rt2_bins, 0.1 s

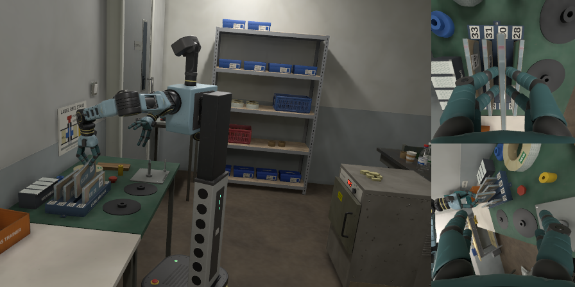R 335 49 1054, 8 81 -58, -6 -58 -82, 112, tips 19 -66 132, 19 67 131, -19 66 131, -19 -66 131. L 342 411 998, 3 -11 -99, -94 -33 1, 7, tips 19 10 131, 19 -13 131, -19 -12 131, -19 11 131. Base. Camera -783 1649 1533, 36 -90 -25, -92 -39 8

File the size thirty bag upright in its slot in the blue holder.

0 128 128 128 128 128 128 0 128 128 128 128 128 128 128 128 128 128 128 128 128 128 128 128 127 128 255 128 128 128 128 128 128 128 128 128 128 128 128 128 128 128
